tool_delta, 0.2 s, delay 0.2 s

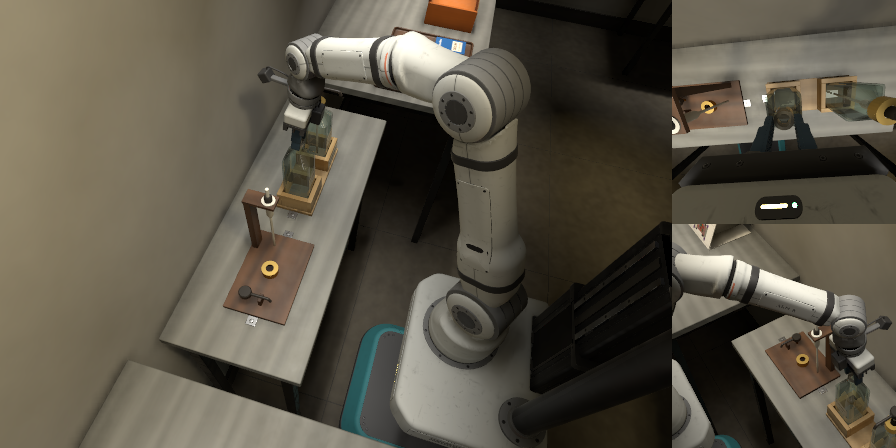R -52 724 715, -11 99 4, 28 0 96, 29. Camera 948, 4 83 55, 100 -5 0

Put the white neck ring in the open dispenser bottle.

R499500508500500500515
